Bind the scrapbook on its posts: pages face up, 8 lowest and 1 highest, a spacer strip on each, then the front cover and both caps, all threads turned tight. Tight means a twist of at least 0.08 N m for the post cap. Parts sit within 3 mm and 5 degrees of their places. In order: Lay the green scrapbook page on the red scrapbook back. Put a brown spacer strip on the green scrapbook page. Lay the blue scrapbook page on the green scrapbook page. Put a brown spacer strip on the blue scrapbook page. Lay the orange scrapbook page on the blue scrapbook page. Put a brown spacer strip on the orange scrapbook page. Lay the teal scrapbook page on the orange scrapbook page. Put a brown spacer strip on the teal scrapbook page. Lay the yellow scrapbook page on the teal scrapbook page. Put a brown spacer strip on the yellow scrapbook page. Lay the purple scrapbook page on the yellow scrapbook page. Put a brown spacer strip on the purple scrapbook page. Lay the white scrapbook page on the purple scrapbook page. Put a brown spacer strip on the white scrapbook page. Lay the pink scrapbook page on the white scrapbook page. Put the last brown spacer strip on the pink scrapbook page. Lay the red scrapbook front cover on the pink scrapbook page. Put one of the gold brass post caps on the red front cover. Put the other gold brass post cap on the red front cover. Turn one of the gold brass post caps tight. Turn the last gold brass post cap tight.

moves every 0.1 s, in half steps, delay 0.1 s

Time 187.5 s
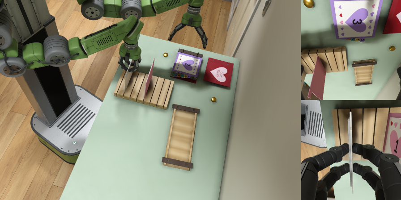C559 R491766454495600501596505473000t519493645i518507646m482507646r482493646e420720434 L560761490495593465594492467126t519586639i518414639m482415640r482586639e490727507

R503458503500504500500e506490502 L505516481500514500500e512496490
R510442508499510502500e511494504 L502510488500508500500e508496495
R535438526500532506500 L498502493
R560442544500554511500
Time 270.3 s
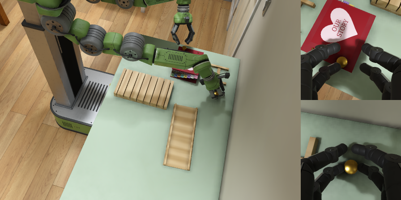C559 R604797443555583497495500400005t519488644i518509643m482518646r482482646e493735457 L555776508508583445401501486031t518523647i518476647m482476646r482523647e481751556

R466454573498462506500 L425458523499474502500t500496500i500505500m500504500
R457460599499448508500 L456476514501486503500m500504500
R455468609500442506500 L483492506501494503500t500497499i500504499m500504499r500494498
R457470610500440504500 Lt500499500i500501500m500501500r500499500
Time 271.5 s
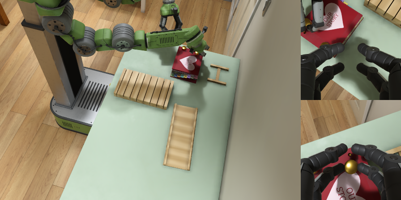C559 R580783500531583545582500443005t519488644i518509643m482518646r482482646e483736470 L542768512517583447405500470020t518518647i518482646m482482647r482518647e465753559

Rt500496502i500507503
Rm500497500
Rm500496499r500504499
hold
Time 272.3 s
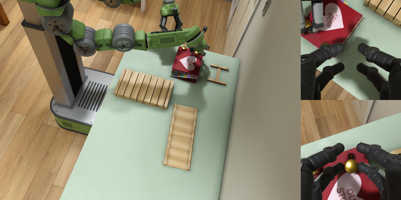C559 R580783501531583546583500444018t519483647i518517647m482519647r482481648e483736470 L542768512517583447405500470020t518518647i518482646m482482647r482518647e465753559

Rm500495498r500506498
hold
Rm500494498r500506498
R501500503
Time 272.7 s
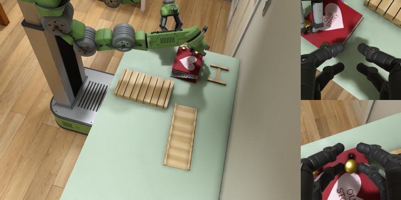C559 R580783501531583546583500444018t519483647i518517647m482518647r482481647e483736470 L542768512517583447405500470020t518518647i518482646m482482647r482518647e465753559

R505502510r500507498
R509502516e512506509 Le503500499
R512504519499500497500m500493498r500507497e514508509
R509506516e512506509
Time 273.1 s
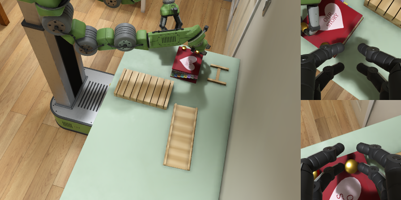C559 R582784503531583546583500444018t519483647i518517647m482518647r482482647e485736471 L542768512517583447405500470020t518518647i518482646m482482647r482518647e465753559

R504506508r500508497e507504505
R499506502m500492498e502506501
R496506499
R496506499
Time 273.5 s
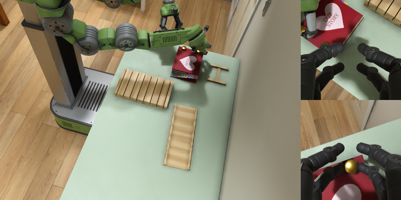C559 R583786505531583546583499444018t519483647i518517647m482519647r482482647e486738472 L542768512517583447405500470020t518518647i518482646m482482647r482518647e466753559

Rm500491497
R498502499t500495500i500506500m500497498r500503498
Rt500489500i500511500m500504498r500496498
Rm500506498r500494498
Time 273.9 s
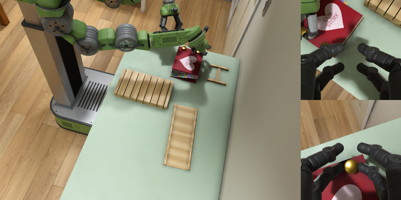C559 R583787505531583546583499444023t519480647i518519647m482518647r482481646e486738472 L542768512517583447405500470020t518518647i518482646m482482647r482518647e466754559

Rm500507499r500493499
Ri500503500m500507501r500494501
Rr500496502
hold
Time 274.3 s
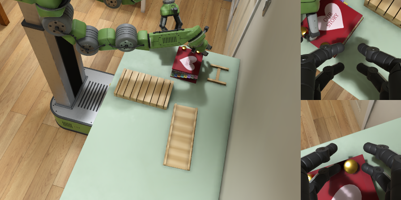C559 R583787505531583546583499444039t519472647i518528647m482526646r482474645e486738472 L542768512517583447405500470020t518518647i518482646m482482647r482518647e466754559

Rr500499501
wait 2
R496488499 L498510493497496501500
R498474495t500504500i500497500m500498501r500503500 L500522487496488505500
R496460475501498496500t500506500i500495500m500496501r500505500 L506536483503470516500
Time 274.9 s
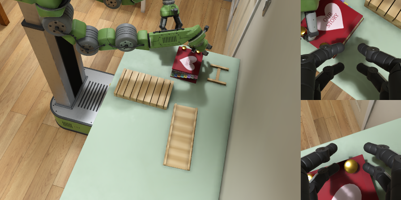C559 R583786505532583546583499444040t519472647i518528647m482528646r482472647e486738472 L542770511517583447405499468020t518518647i518482646m482482647r482518647e465754559

R493454450501492492500t500506500i500495500m500495500r500505500 L516542485512454526500
R477468419504480489500t500506500i500495500m500494500r500505500e496492482 L531530497524444532500e549490471
R459492399511472489500t500506500i500495500m500494500r500505500e482518440 L545516506536442535500
R436514408517468494500t500506500i500495500m500494500r500505500 L555514501542446531500
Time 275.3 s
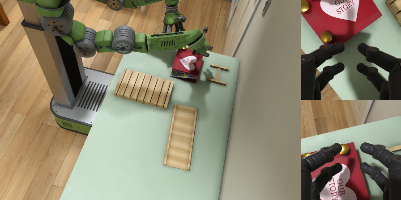C559 R580778492532580550588495453026t519480647i518522647m482522647r482478647e484736466 L548778510515592464424487436020t518518647i518482646m482482647r482518647e470754556

R421524432522468498500t500506500i500495500m500494500r500505500 L559520492543450527500
R430522459520476503500t500506500i500495500m500494500r500505500 L552522487537464520500
R450514479513486505500t500506500i500495500m500494500r500505500 L542518486529480513500e571466452
R472506494506492502500t500506500i500495500m500494500r500505500 L525512490517490506500
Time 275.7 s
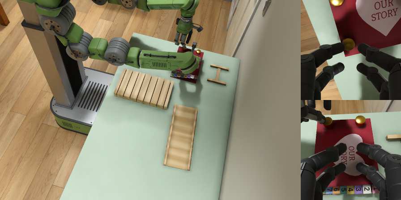C559 R566782479522572566595499469013t519488647i518516647m482515647r482484647e477742456 L560783509502600495450497414020t518518647i518482646m482482647r482518647e488740544

Rt500506500i500495500m500494500r500506500
Rt500506500i500495500m500494500r500506500
Ri500495500m500494500r500506500
R497498501i500495500m500495500r500506500
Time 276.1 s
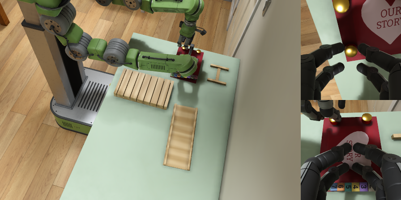C559 R564783478520571568596500472000t519495647i518511647m482508647r482490647e476743454 L562784508500600500452500412020t518518647i518482646m482482647r482518647e493738541

Ri500494500r500505500
R497502501t500505498i500493497m500493497r500507497 L500500500500492500500
R497508501t500506497i500491496m500490496r500509496 L497504501499472502500
R497516501t500502498i500497498m500495498r500503498 L495512502499456502500
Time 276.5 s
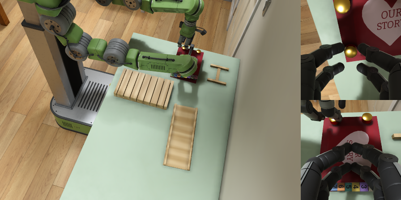C559 R563783478520571568596500472000t519495647i518508647m482506648r482494647e476743454 L562784508500600500457500410020t518518647i518482646m482482647r482518647e493738541

R498522499t500503498i500496498r500504498 L496522500500454500500
R498522499500502500500i500495498m500494497r500505498 L497526501500464500500
R498512499t500504498i500494497m500493496r500506497 L497524501500482500500
R497504501i500495498m500494497 L497518501
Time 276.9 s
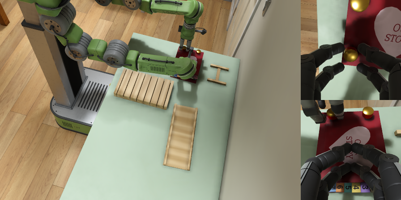C559 R564788478520571568596500471000t519495647i518508647m482505647r482493647e476745454 L562789508499600500485500401020t518518647i518482646m482482647r482518647e493739541

hold
hold
Rr500505498
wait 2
R497502501t500503499
R497506501i500496498m500495498
R497512501r500504498
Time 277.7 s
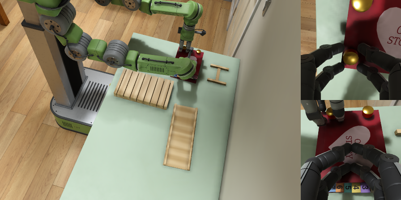C559 R564788478521571568596500471000t519495646i518508647m482505647r482493647e475745454 L562791508500600500486500401020t518518647i518482646m482482647r482518647e493740541

R497518501t500503498
R497522501m500496498
R497524501
R496526500
